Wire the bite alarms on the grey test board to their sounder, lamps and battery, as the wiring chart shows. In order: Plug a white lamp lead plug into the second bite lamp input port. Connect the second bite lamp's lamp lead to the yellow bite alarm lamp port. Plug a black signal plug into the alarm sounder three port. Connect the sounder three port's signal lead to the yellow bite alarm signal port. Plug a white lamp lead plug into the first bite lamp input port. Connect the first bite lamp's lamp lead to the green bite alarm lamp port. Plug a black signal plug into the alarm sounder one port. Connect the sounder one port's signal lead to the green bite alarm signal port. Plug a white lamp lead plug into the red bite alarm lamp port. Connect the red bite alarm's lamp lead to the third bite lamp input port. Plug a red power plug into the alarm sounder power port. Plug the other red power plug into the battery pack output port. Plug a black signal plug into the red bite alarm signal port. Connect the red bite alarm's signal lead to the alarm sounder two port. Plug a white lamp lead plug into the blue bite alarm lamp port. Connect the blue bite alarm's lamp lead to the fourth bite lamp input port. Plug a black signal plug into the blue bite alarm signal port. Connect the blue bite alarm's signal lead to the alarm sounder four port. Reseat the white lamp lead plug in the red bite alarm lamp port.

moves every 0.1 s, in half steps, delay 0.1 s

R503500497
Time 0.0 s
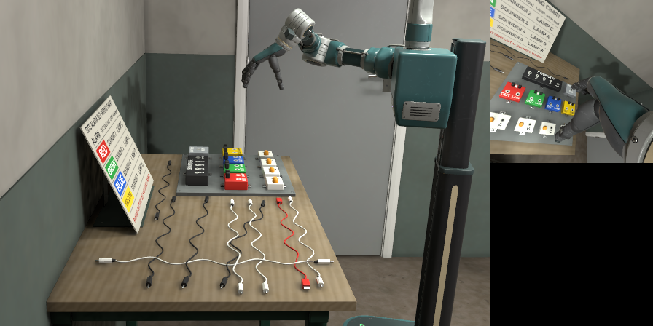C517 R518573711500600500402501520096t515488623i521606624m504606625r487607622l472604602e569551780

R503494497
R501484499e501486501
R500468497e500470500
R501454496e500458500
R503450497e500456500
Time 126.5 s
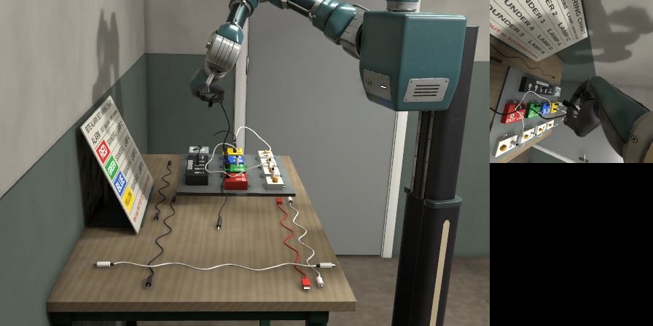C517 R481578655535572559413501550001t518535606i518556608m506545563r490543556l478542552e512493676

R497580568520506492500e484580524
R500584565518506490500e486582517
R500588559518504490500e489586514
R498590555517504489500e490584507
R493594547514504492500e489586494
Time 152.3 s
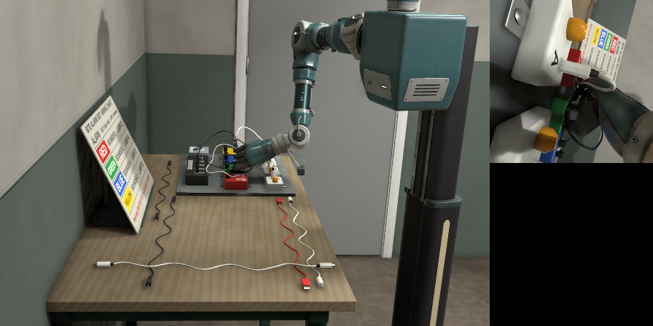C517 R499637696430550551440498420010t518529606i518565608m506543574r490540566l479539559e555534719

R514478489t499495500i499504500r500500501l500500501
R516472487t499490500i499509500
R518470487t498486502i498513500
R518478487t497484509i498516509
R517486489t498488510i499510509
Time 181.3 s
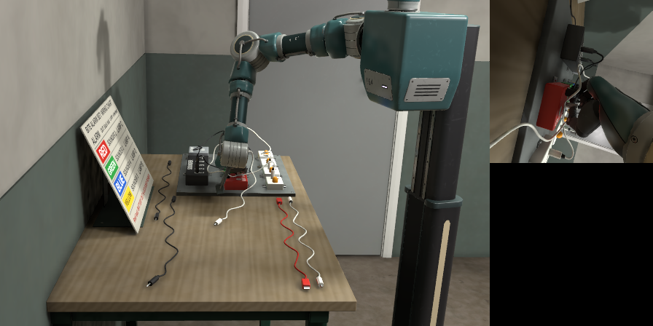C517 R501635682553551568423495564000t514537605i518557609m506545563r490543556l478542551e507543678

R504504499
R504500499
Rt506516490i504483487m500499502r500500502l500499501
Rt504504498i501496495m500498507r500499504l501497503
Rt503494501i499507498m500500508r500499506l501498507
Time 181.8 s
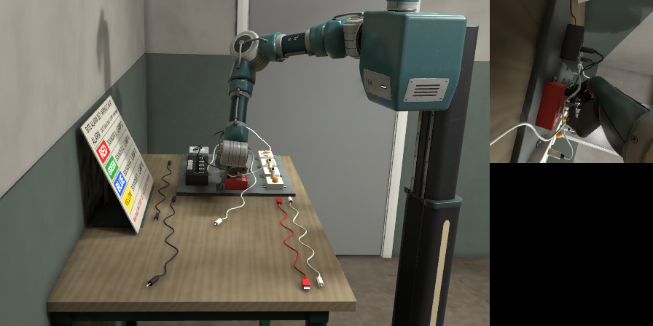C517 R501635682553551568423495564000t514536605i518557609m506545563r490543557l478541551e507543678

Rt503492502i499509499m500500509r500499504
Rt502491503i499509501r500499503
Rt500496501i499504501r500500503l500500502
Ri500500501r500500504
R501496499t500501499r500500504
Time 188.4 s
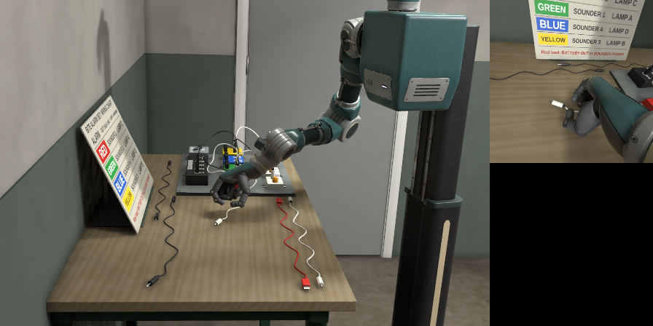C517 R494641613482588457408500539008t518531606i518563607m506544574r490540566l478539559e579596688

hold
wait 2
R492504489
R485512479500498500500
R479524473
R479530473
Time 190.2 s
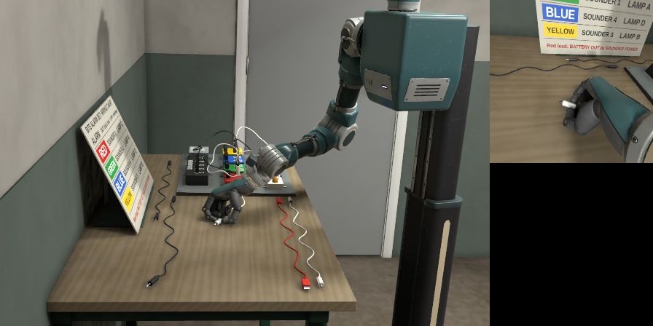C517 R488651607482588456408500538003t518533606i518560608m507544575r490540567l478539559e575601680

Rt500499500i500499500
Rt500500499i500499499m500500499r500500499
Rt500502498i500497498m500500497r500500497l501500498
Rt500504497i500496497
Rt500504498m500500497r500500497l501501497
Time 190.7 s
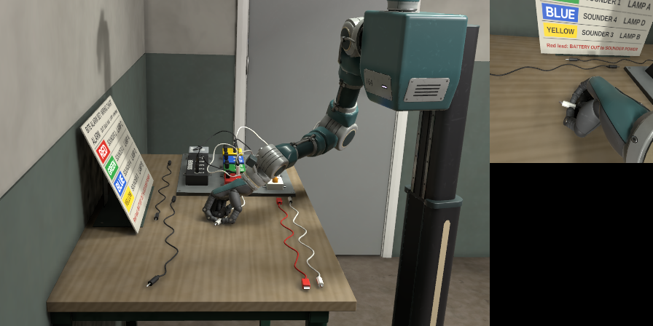C517 R488651607482588457408500538002t518534606i519557607m507544573r490540565l479539559e575601680

Rt500504499i501495499m500500497r500500497
Rt500502500i500497500m500500497r500500497l500500498
Rt500501500m500500497r500500497l500500498
R501498499t500503499m500500497r500500497l500500498
R503486500i501496498m500500497l500501498
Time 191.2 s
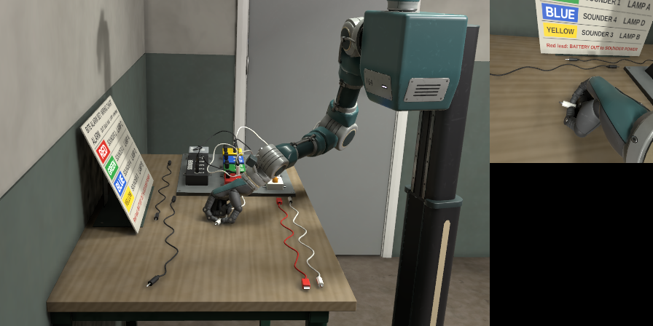C517 R488651607482588457408500538001t518535606i519557607m507544569r490540561l479540555e575601680

R503468500500498500500m500500497r500501498l500501498
R503448503503498500500t500501500i500498499m500501498
R504430507506498497500i500498499m500501500r500502500
R507412516510496496500m500500501l500500501e469476534
R508400525513492496500t501502499e459466541
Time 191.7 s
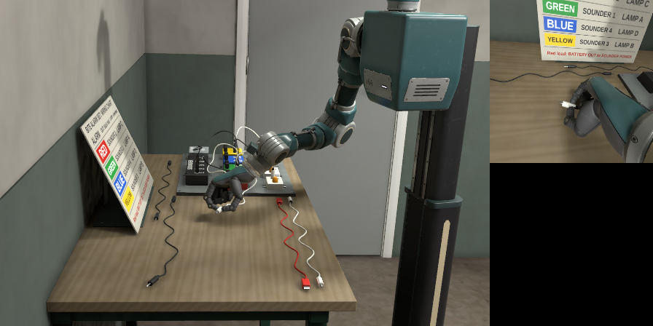C517 R489640608484589458407500537001t518534606i518557608m507545565r490541558l478541552e573599683

R508400540517490494500t501503498i501497498e455456548
R510406552524486493500t501504498i501496498m500500499r499500499l500500499
R505412562527484493500r499501498
R498418569527482493500t500505498i500495498m500501498l500501498
R493424575528482492500r500501498
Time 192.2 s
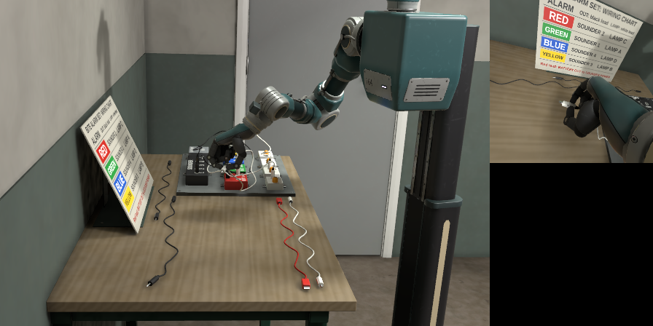C517 R491613623493597476403499526001t518534606i519556607m507544565r490542558l478541552e559582700

R490430581530482493500
R488438585530484496500t501507497i501494497m500500499
R491444588530484496500t501505498i501496498e498382564
R497450588528486497500t500503499i500497499m500499500r500500501l501500501e512372561
R500456582527486499500m500499502l501499502e531408543
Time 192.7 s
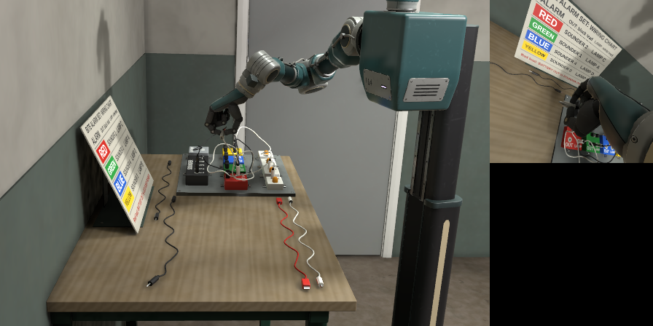C517 R488595648500600503400500510001t518535606i519556608m507545563r490543556l478542551e557554716

R504462581527486499500r500499502e552486519
R507468589527486499500i501496498m500500502e569542502
R512476598528488500500
R519484602530490502500t501504498
R528494602531492503500t501505498m500500499r500500499
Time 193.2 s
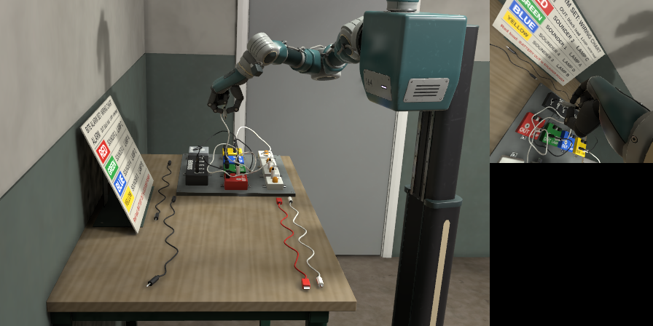C517 R489587670499597524400500497001t517534606i519556608m507544565r490542558l479541553e570556718

R535504601531492503500i501495497r500501498l500501499
R545514596531494503500t501506497i501494497m500501498
R549520592531494503500l500501498
R556528585533494504500e616534452
R562536579533494504500t500504498i500497498e618550428
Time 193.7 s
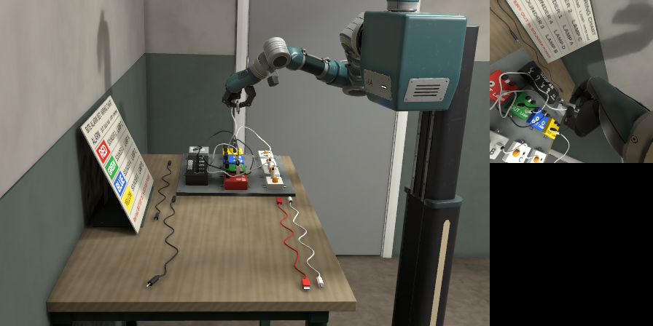C517 R499589698495587550401500489001t518535606i519556608m507545564r490543557l478542552e597566713

R566544572533494504500i500496498e616548416
R569552567533494504500t501505498e613528413
R565560562534494506500i501494497r500500499e601510417
R558568561534494506500i501495498m500500499e581506423
R545580557530492504500i501496498
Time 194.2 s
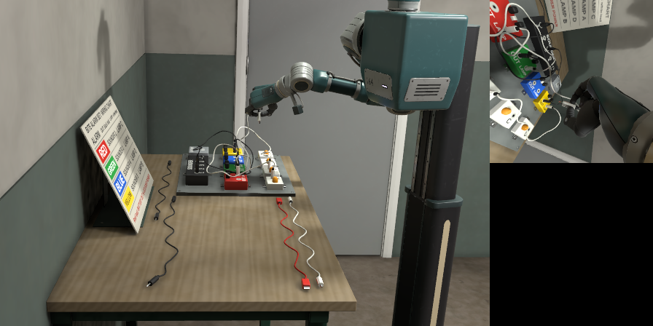C517 R518603722487565575401500483001t518535606i519556608m507545563r490543556l478542551e632575687

R530590550525492506500t500504498
R515590535518494504500m500500501l500500501
R506580520511496503500t501505498i501495497
R500562508t501506497
R499548501503498500500t500504498i500497498
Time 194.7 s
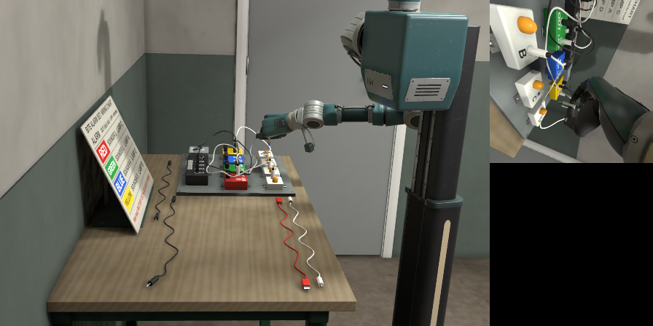C517 R524625733481550584403500478001t518535606i519556608m507545564r490543556l478542551e634584673

R499528499t500503499m500499501r500500501l501499501
R500510497m500499502r500499502
Rr500499503l501499502
Rm500500502
hold
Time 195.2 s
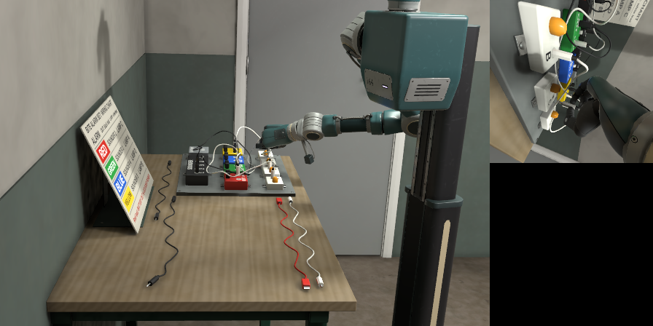C517 R525630733480549585403500477001t518534607i519556608m507544565r490542558l479541553e633586671

hold
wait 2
R497500497
R496500499
hold
hold
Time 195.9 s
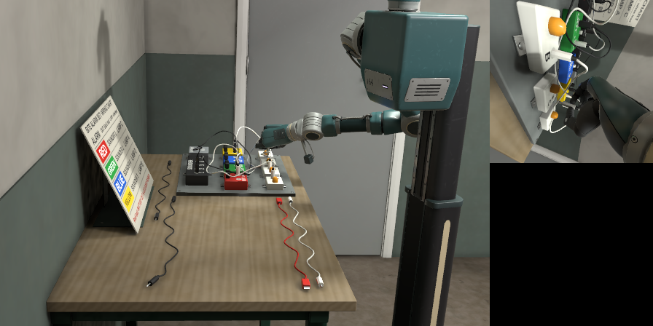C517 R524630733480549585403500477001t518534607i519556608m507544566r490542559l479541554e632586671

R500500497500500503500
R494504494499500504500
R492510491496500504500
R494514494
R497514497499500501500
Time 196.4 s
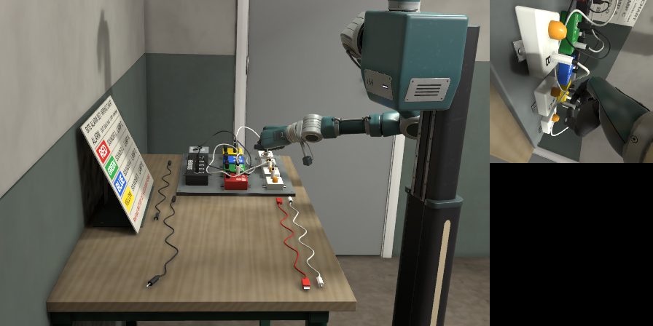C517 R523631732479551584403497477001t518534607i519556608m507544566r490542559l479541554e632587670

R497510497
R500508497
R501508499
R500506497
R499506496
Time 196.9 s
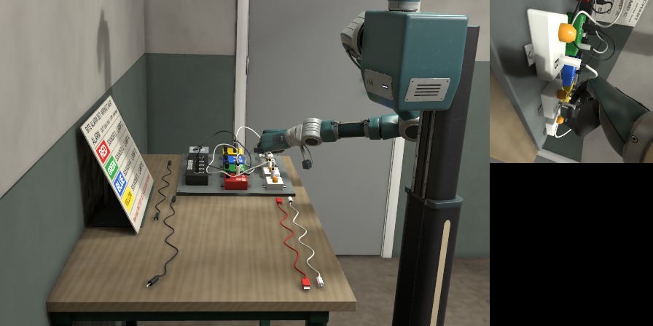C517 R523634732479551584403497477001t517534607i519556608m507544566r490542559l479541554e631589668

R500506494
Rt502504498
Rt502505498m500500499r500500499
Ri501496498m500500498r500501498l500500499
Rt502506497i501495498l500501498
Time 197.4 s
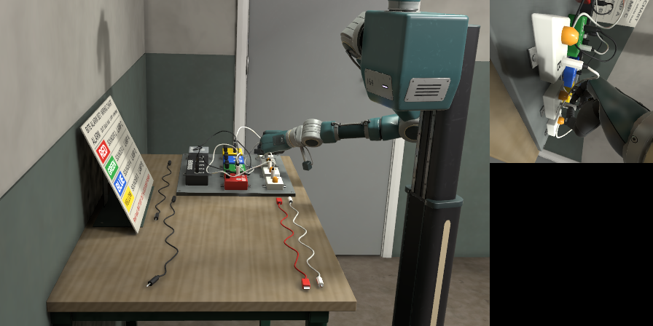C517 R523635732479551584403497477001t517535606i519556608m507544566r490542559l479541554e630589668

Rt502509496i501492496
R499506499t503516491i503485491l501500500
R500510497t504524484i505479484
R500514497i505478484l500500499
R501516499t504525484i505478483m500501499r499500499
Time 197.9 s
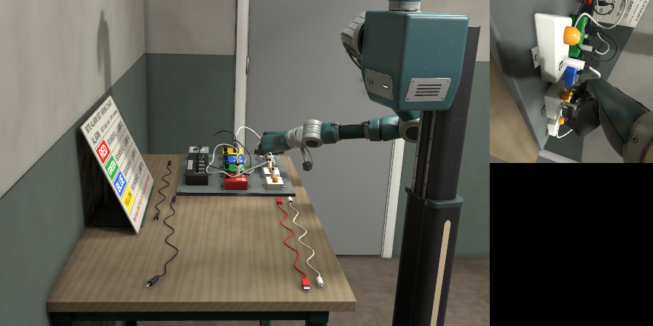C517 R523635732478550584403497477000t517535606i519556608m507544564r490543557l479541552e630590667

R501518499
R501520499t505524484r500501499
R501522499
R504522499
R504522499t507523485i506477481m500500499
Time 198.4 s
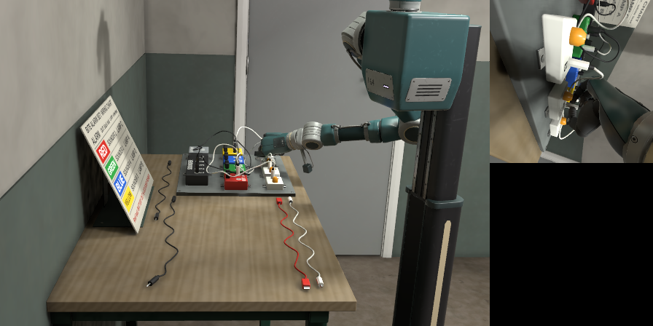C517 R523637732478550584403496476000t514536605i518557609m507545564r490543556l478542551e630591667

hold
hold
R501510499
R500508497
R500506497
R500502497t505518489i504481487
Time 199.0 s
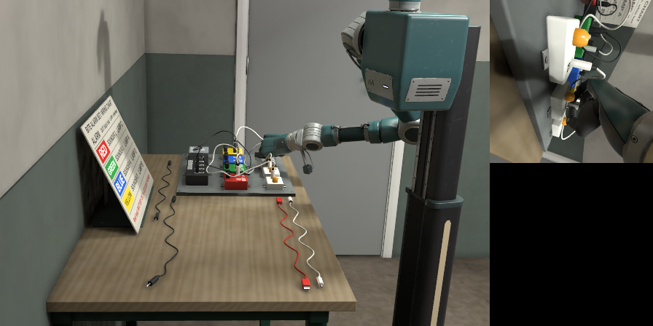C517 R524638732478551583403496477000t514536605i518557609m507545563r490543556l478542551e630591666

Rt502506497i502493496
Rt500499500i500501500
hold
Rt500498500i499502500
Rt500497500i499502500
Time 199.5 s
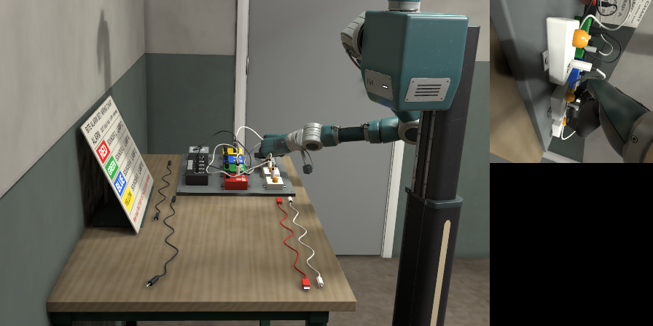C517 R524638732478551583403497477001t514535605i518558609m507545563r490543556l478542551e630591666

Rt500494500i499507499m500499502r500499501l500499501
Rt502493501i499508499m500499505r500500503
Rt502497501i499505500m500500506r500499504l501498505
Rt503500501i500501500m499500506r500499503l501499504
R500496497m499500506r500497504l501498504
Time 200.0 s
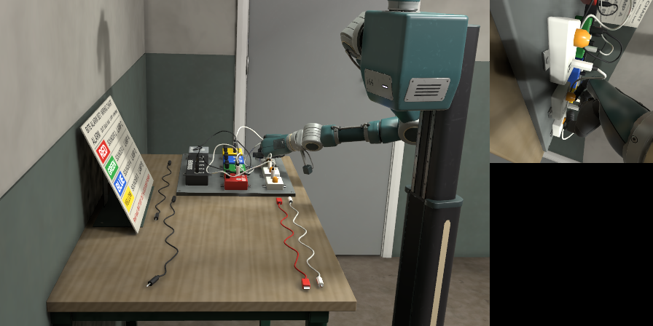C517 R524638732479551583403497477012t516528606i517566608m507544568r490542559l478540554e630591666

R500482492t501500500m500499505r500498504l500500504
R503464486m500500502r500498504
R504446482499494499500m500500502r500500502l500500502
R503432477496488496500m500500501r500500502
R503428466480482489500
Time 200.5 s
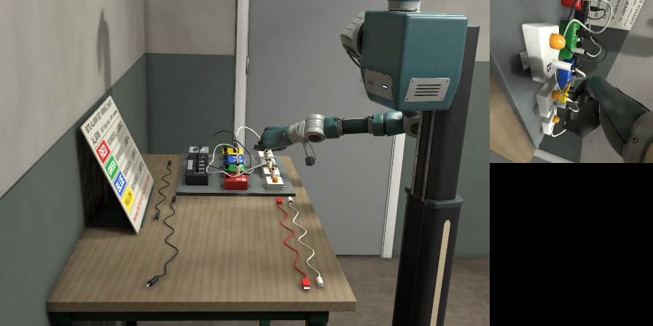C517 R524627728476552582404498473011t517529606i518565608m506544574r490540565l478539559e636582672

R503434452463480483500t500499500i500501500l500500501e521360629
R500454446456486481500e501392595
R499472448453494481500e491450548
R500480446452498480500e487482527
R502482442446498480500e480490525
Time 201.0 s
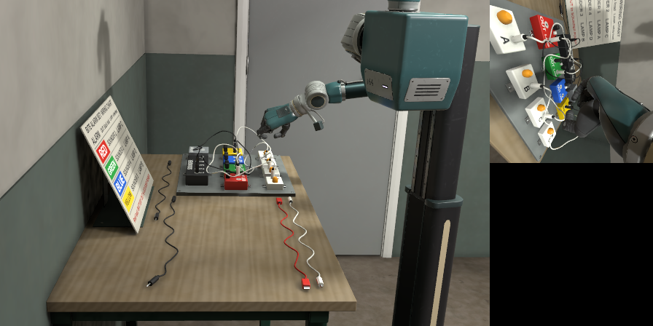C517 R525617715478580555407500463012t517528606i518566608m506544574r490540566l478539560e638561692

R502484439441498477500e473502524
R502486436438498474500e466526514
R500488432438498474500e462552501
R500490426439498476500e453572490
R502494419445494476500e451578481
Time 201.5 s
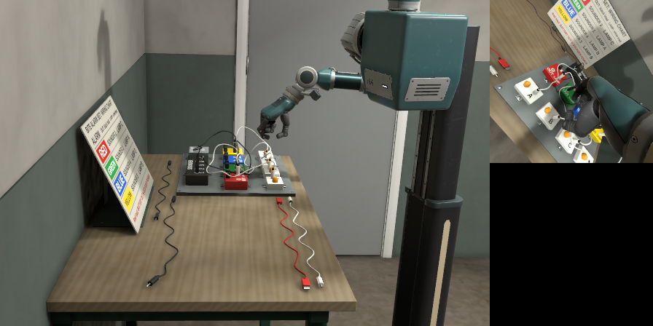C517 R527614694500600498408499461012t517528606i518566608m506544574r490540566l478539560e629570694

R503496410455484477500e453556490
R503500410469470483500
R502504425483454489500
R500506443490444493500
R499506456494442494500
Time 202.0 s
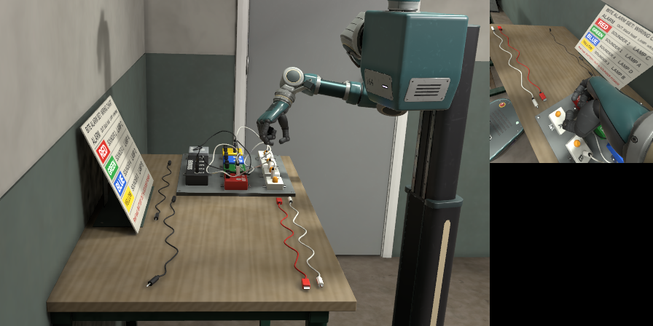C517 R529613674518596477422500437012t517528606i518566608m506544574r490540566l478539560e619577696

R499506462497442497500
R500504466497440497500
R500504469500440497500
R499506470500442497500e421474539
R500506472499442499500e418468536
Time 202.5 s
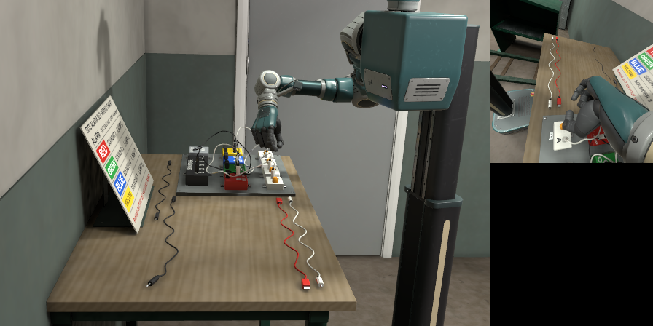C517 R529615664533594491474500403012t517528606i518566608m506544574r490540566l478539560e596571710

R502506473499442499500
R503506472500442497500
R503506472501442499500
R503506475500442500500
R503508475499442499500
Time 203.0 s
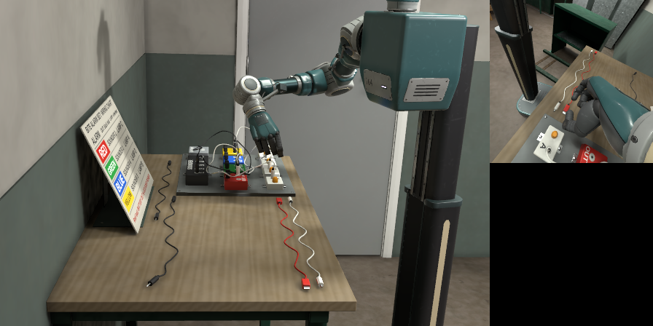C517 R530617659534594509524501403012t517528606i518566608m506544574r490540566l478539560e577566714

R503508475500444497500
R503508475501444499500e428502481
R506510475501444499500e428494481
R504510476501444499500e435500477
R506512475501444499500e439506473
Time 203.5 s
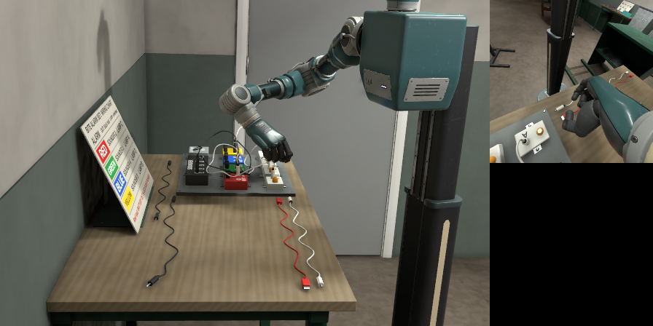C517 R530620653525593528575500433012t517528606i518566608m506544574r490540566l478539560e553566709

R507512476503444500500e442506470
R507514476503446500500e445506467
R506516475503446500500e448510462
R506522472504446499500e451514456
R507532467507448499500e449518449
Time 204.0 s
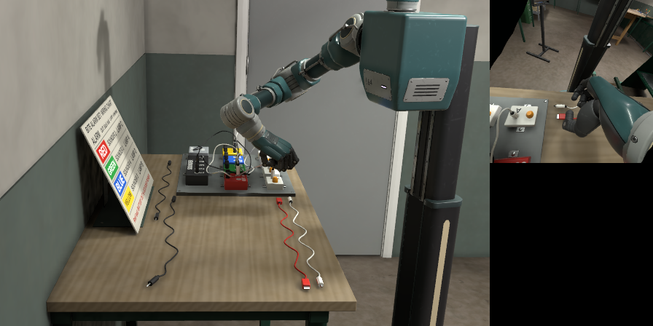C517 R530624648510592539597500475012t517528606i518566608m506544574r490540566l478539560e540569701

R507544467508456500500e452518446
R506558475508472500500e461512455
R504562482506484500500e470506465
R503552489503492500500e477502474
R504534493501496501500e485498484
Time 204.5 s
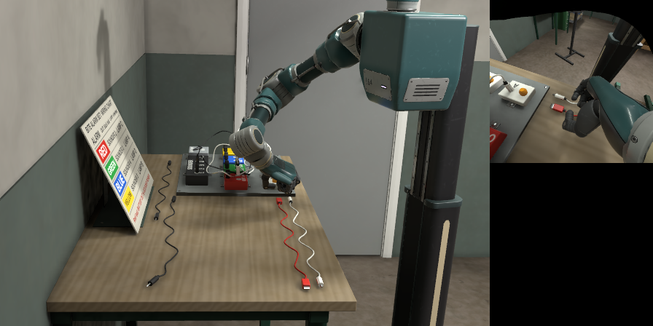C517 R530639641498588547600500505012t517528606i518566608m506544574r490540566l478539560e527573686

R504514496
R503502497500500500500
hold
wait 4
R506500500
hold
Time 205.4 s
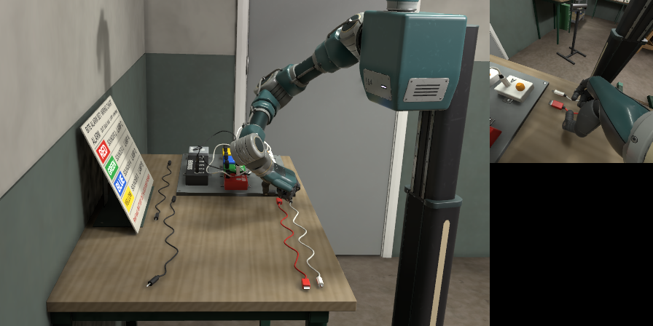C517 R530641641497588547600500506012t517528606i518566608m506544574r490540566l478539560e526573685

hold
hold
R504502513500500497500t500504500i500495500e496486510
R507508530500500494500t500505500e494476517
R507518538500502494500i500495500e503482520
